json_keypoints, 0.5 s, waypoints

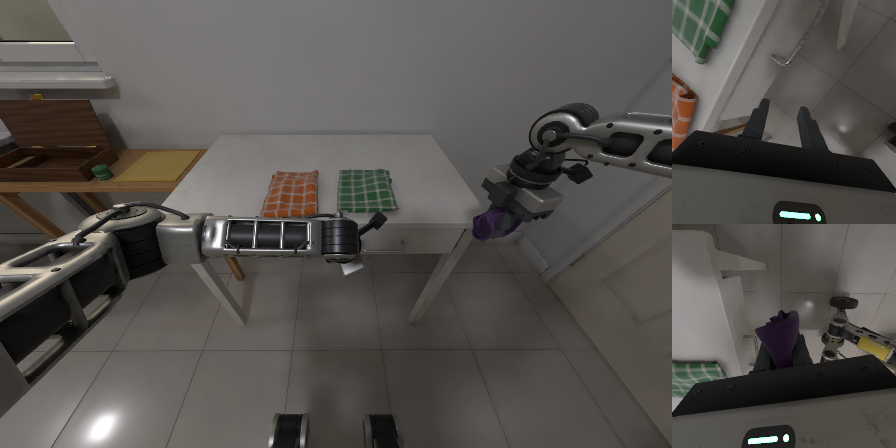R 453 -331 250, 0 0 -100, -97 -25 0, 17. L 467 -32 145, 52 -13 -84, -81 -38 -44, 40. Base. Head 0 45. Camera 121 0 591, 71 0 -71, 0 -100 0
{"right": {"points": [452.7, -331.3, 370.0, 471.0, -326.3, 250.0, 434.7, -335.5, 250.0]}, "left": {"points": [404.2, -15.9, 246.6, 442.3, -42.9, 132.0, 491.1, -20.3, 158.7]}, "base": [0.0, 0.0, 0.000], "head": [0.001, 0.783]}

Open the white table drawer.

{"right": {"points": [446.2, -363.9, 372.3, 462.7, -364.2, 252.4, 430.2, -364.5, 252.3]}, "left": {"points": [444.6, -91.4, 165.0, 501.6, -111.8, 57.5, 544.4, -111.2, 95.2]}, "base": [-0.2, 0.0, 0.000], "head": [0.002, 0.781]}
